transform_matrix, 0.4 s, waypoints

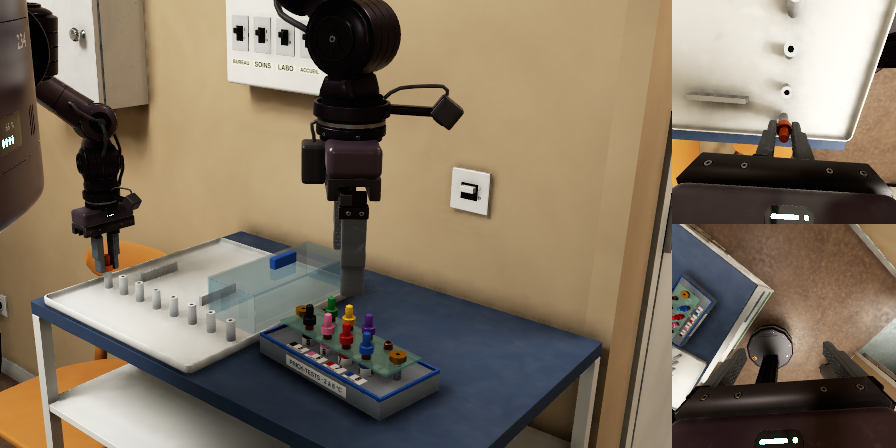R 504 -199 355, 0 0 -100, 0 -100 0, 110. L 85 557 56, 0 0 -100, -67 -74 0, 20. Base. Camera 452 -897 620, 6 95 -31, 100 -5 2
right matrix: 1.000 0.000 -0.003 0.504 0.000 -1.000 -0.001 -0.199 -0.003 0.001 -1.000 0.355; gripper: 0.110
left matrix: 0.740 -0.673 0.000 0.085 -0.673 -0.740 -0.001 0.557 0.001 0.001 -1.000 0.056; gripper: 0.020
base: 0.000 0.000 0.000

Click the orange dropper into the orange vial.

right matrix: 1.000 0.000 -0.002 0.505 0.000 -1.000 0.000 -0.199 -0.002 0.000 -1.000 0.355
left matrix: 0.740 -0.673 0.002 0.087 -0.673 -0.740 -0.001 0.556 0.002 -0.001 -1.000 0.096; gripper: 0.000
